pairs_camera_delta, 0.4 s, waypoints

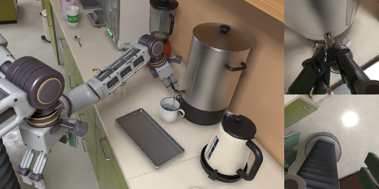R -203 155 619, -8 77 64, -37 57 -73, 112. L 125 -40 1143, 40 59 70, 32 63 -71, 18. Camera 873, 8 -76 -64

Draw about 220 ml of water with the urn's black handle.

R: position x=+1 y=+1 z=+0 rotation rx=+0.0 ry=+0.0 rz=+0.0 | L: position x=+23 y=-6 z=+4 rotation rx=+0.1 ry=+0.3 rz=-0.7 grip=-6
